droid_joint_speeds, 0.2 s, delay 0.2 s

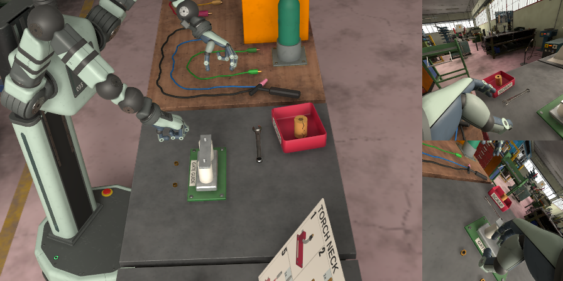R joints 156 -3 -1 118 -24 -5 -24, 489 -108 101, -2 2 -100, 82 57 0, 12, tips 14 21 90, 14 56 91, 5 37 62, -9 34 55. L joints 150 49 44 122 39 8 16, 524 155 188, 22 -60 -77, -93 -36 1, 60, tips 13 -3 104, 20 -75 106, 5 -76 106, -9 -34 55. Torso joints 640. Base. Camera 1237 -1260 1247, -36 67 -65, 91 41 -8

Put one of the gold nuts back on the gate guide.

[-0.31, 0.04, -0.03, 0.00, -0.07, 0.24, -0.29, 0.83, 0.000, 0.000, 0.000, 0.000, 0.000, 0.000, 0.000, 0.000, 0.000, 0.000, 0.000, 0.000, 0.00, 0.00, 0.00, 0.00, 0.00, 0.00, 0.00, 0.26, 0.000, 0.000, 0.000, 0.000, 0.000, 0.000, 0.000, 0.000, 0.000, 0.000, 0.000, 0.000, 0.000, 0.000, 0.000, 0.00]
